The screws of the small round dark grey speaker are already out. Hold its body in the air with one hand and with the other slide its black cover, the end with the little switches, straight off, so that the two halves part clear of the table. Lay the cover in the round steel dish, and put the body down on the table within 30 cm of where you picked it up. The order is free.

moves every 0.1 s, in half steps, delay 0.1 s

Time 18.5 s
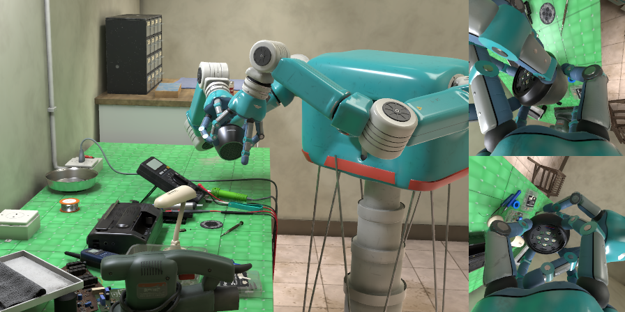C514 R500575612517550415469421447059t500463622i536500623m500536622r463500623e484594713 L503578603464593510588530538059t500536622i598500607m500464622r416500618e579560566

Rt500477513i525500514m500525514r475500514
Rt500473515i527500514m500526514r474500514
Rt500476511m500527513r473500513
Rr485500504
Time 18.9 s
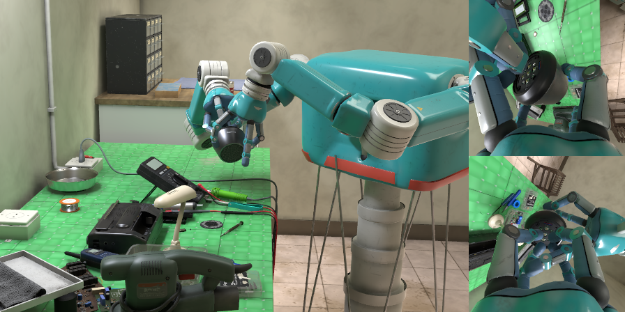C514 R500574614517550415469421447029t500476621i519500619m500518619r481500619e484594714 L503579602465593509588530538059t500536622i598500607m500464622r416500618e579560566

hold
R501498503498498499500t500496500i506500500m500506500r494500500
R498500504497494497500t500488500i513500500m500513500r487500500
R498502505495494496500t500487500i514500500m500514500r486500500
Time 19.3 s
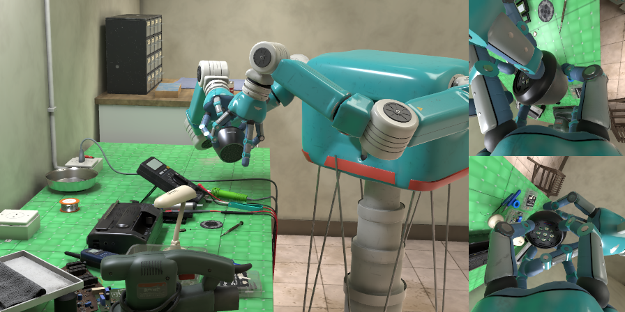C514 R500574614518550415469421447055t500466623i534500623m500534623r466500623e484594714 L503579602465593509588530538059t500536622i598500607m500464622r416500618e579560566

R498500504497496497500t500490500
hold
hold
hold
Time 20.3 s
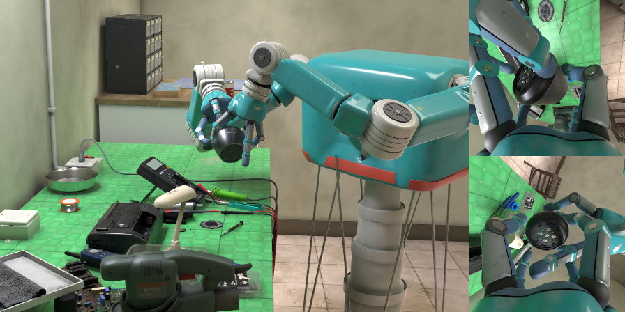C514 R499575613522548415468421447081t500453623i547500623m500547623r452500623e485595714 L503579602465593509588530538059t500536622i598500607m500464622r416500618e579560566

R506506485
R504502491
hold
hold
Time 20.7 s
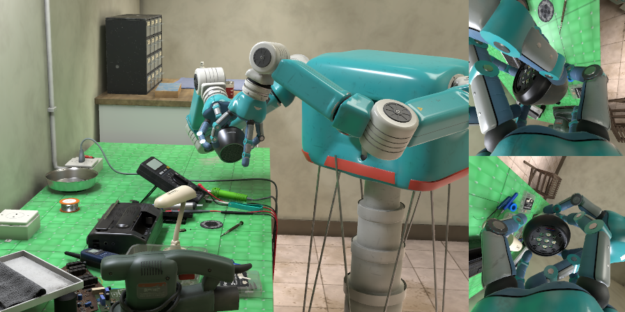C514 R500577610522548415468421447081t500453623i547500623m500547623r452500623e486596712 L503579602465593509588530538059t500536622i598500607m500464622r416500618e579560566

Rt500502500i498500500m500498500r502500500
R501498503t500510500i490500500m500490500r510500500
Rt500512500i488500500m500488500r512500500
Rt500511500i489500500m500489500r512500500
R502498501t500504499i492500499m500491499r508500499
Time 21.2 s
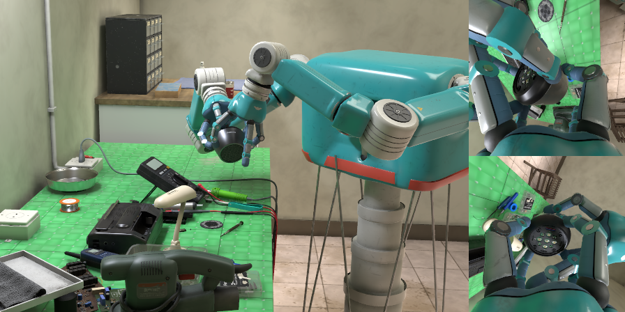C514 R500577610522548415468421447068t500460624i541500624m500542624r459500624e486596712 L503579602465593509588530538059t500536622i598500607m500464622r416500618e579560566

hold
hold
Rt500504499
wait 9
Rt500516500i485500499m500483499r517500499
Ri484500499
Ri484500499m500482499
Ri484500498
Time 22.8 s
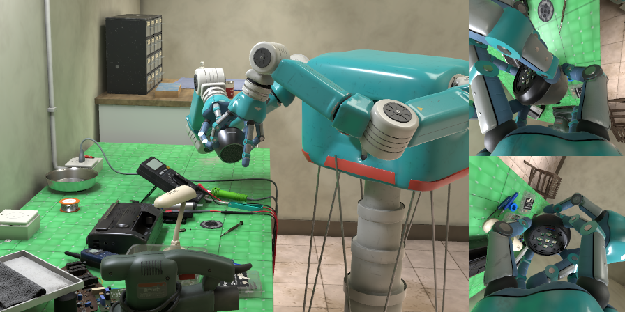C514 R500577610522548415468421447067t500461625i540500624m500541625r460500624e486596712 L503579601465593509588530538059t500536622i598500607m500464622r416500618e579560566

Rm500482497
Rt500515497r517500497
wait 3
Rt500506498i493500498m500491498r508500498
Rt500507497i492500497m500490497r509500497
Rt500509497i491500497m500491497r508500497
Rt500519495i477500494m500478494r522500494
Rt500533487i459500482m500459482r541500482
Rt500544476i446500464m500445465r554500465
Rt500544475i446500463m500445464r554500464
R503498499497500501500
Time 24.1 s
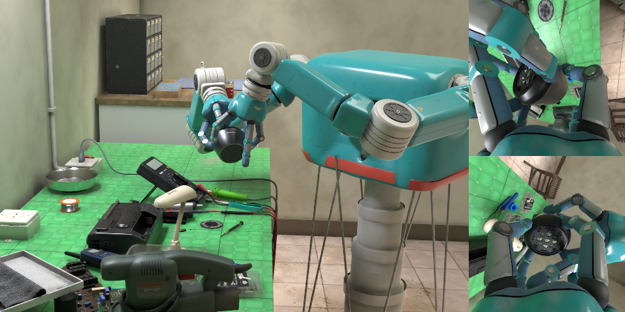C514 R500577610522548415468421447063t500463623i538500623m500540623r461500623e486596712 L503579601465593509588530538059t500536622i598500607m500464622r416500618e579560566

Ri446500462m500445463r554500463
Rt500543475i445500461m500445462r555500462
R503496499500500500500t500544474i445500460m500444461r555500461
hold
hold
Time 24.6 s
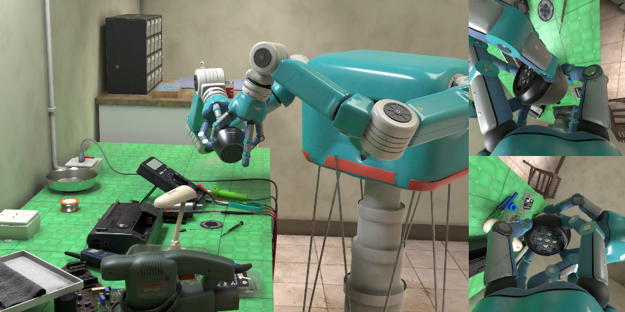C514 R500577610522547415468421448063t500463623i538500623m500540623r461500623e486596713 L503579601464593509588530538059t500536622i598500607m500464622r416500618e579560566

R501496503
R499494506
R500492511
R500490511
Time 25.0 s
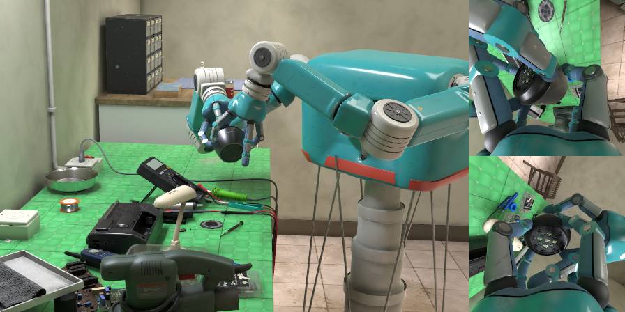C514 R500577611522547415468421448063t500463623i538500623m500540623r461500623e486596713 L503579602464593509588530538059t500536622i598500607m500464622r416500618e579560566

R498490510
R497490512
R497490512
R498488514
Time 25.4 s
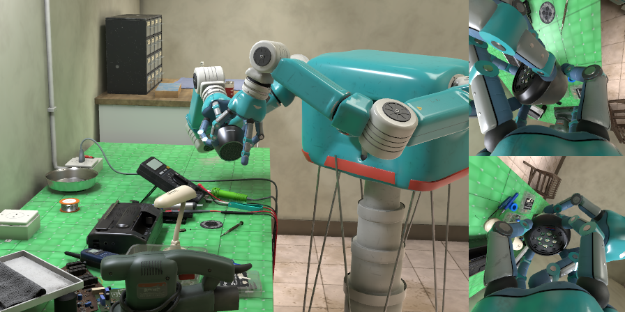C514 R500576612522548415468421448063t500464623i538500623m500540623r461500623e485596714 L503579603464593510588530538059t500536622i598500607m500464622r416500618e579560566

R498488514
R497490512
hold
hold
R498494504
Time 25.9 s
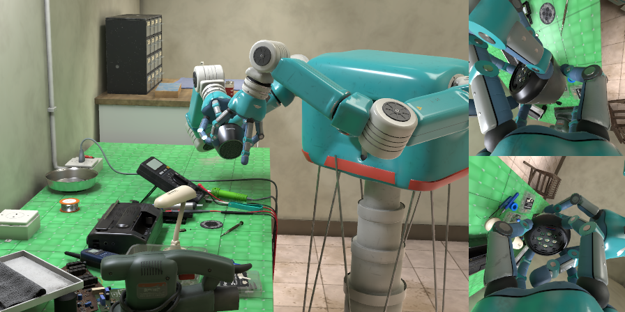C514 R500576613522547415469421448062t500464623i538500623m500540623r461500623e485595715 L503578603464593510588530537057t500535622i598500607m500464622r416500618e579560566

R501496498
R502498496
R502498496
R501498498
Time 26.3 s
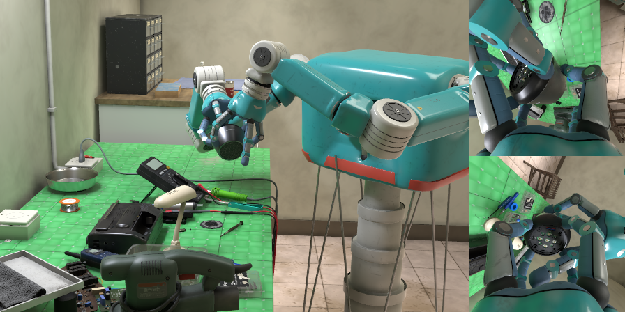C514 R500576612522548415469421448062t500464623i538500623m500540623r461500623e485595714 L503579602464593510588530538057t500535622i598500607m500464622r416500618e579560566

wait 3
L502498501t500479492m500532487
Lt500501500m500501500
Lt500501500m500499500
Lt500502500m500498500
Lt500503500m500498500
Lt500508500i499500500m500493500r497500498
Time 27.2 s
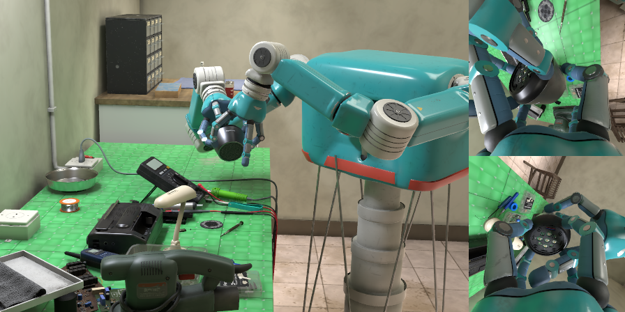C514 R500576612522548415468421448062t500464623i538500623m500540623r461500623e485596714 L503579602465593509588530538063t500537622i598500607m500461623r416500618e579560566

Lt500508501i499500501m500491500r492500494
Lt500506501i499500501m500493500
Lt500503501m500497500r496500497
Lr497500497
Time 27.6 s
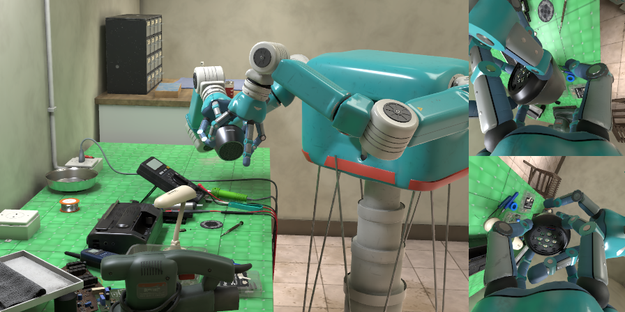C514 R500576612521547415468421448062t500464623i538500623m500540623r461500623e485596714 L503579602465593509588530538078t500545622i596500609m500454623r411500615e579560566

Lr497500497
Lr496500497
hold
hold
Lr497500497
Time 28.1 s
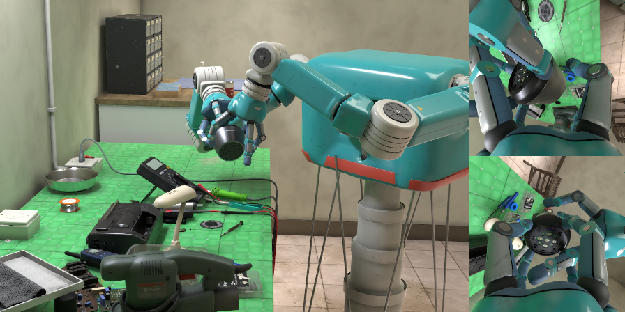C514 R500576612522547415468421448062t500464623i538500623m500540623r461500623e485596714 L503579602465593509588530538080t500547623i597500608m500453623r408500612e579560566

Lr497500497
Lr497500497
Rt500543475i446501459r555501460
Lr495500495
Lt500502500i498500501m500498500r496500496
Lt500508502i493500506m500492502r502500501
Lt500517502i485500510m500483502r511500507
Lt500520501i481500511m500478500r517500510
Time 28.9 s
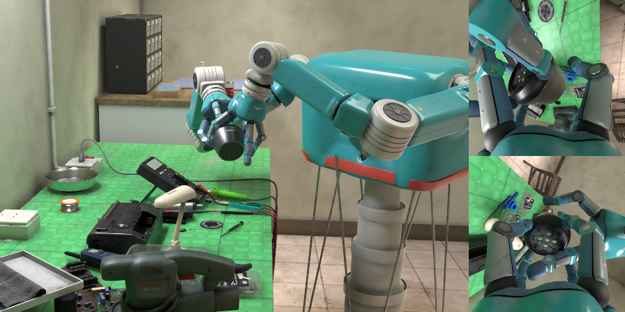C514 R500576612522547415468421448062t500464623i538500623m500540623r461500623e485596714 L503579602465593509588530538090t500552624i592500613m500448624r410500614e579560566

Lt500517499i484500509m500482499r515500508
Lt500510498i491500504r508500503
Ri446501459r555501460 Li498500500m500496499r502500500
Ri446501459r555501460 Li502500498r498500498
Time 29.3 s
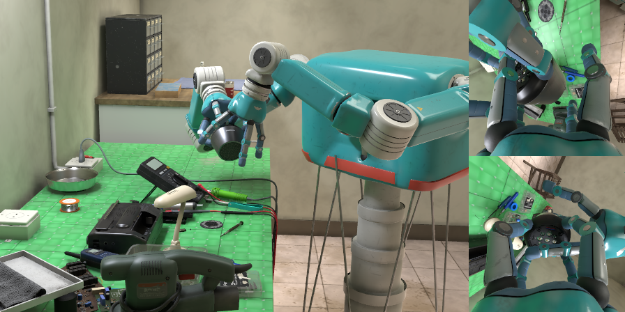C514 R500576612522547415468421448062t500464623i538500623m500540623r461500623e485596714 L503579602465593509588530538126t500572624i570500626m500427624r430500626e579560566

Ri446501459m499444461r555501460 Li503500497r497500497
R504494502i446501459m499444461r555501460 L504494500504502502500t500495500i499500497m500505500r501500497
R506490501498498499500i446501459m499444461r555501460 L507488499511504505500
R510484498495496496500i446501459m499444461r555501460 L511484496518504508500t500495500
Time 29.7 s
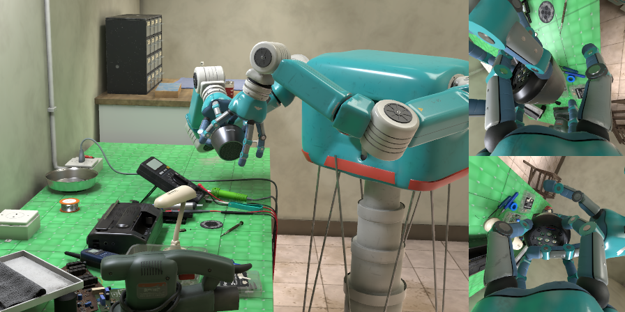C514 R500576612522547415468421448062t500464623i538500623m500540623r461500623e485596714 L503579602464593512588529538126t500570623i568500625m500431624r432500625e580560566

R511480496493494495500i446501459m499444461r555501460 L514480493525504509500i500500499r500500499
R512478497494494493500i446501459m499444461r555501460 L516478494528506510500t500489502i484500503m500517503r516500503
R513476495493496491500i446501459m499444461r555501460 L516476494532506512500t500499500i498500500m500501500r502500500
R513476495494496489500i446501459m499444461r555502460 L516474494536506513500t500489502i482500502m500518502r518500502
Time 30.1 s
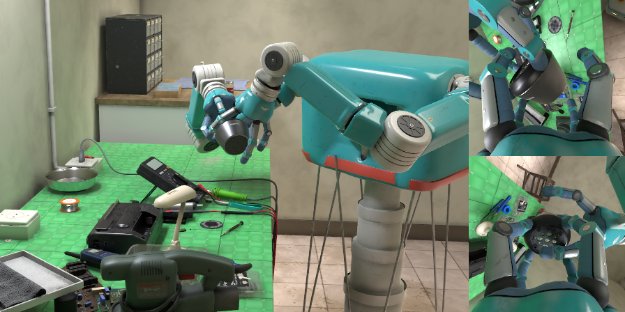C514 R502572611527543414467420450062t500464623i538500623m500540623r461500623e485596712 L506575601458586530587529540109t500562624i561500625m500439625r439500625e584565561

R513476495494496489500i446502459m499444461r555502460 L518474495536506513500t500505499i506500498m500494498r494500498
R513476495495496487500i446502459m499444461r555502460e507508484 L518476493533506514500
R514476497496498485500i446502459m499444461r555502460 L516476494533506514500t500507498
R514476497496498485500i446502459m499444461r555502460 L516476494535506515500e522548501
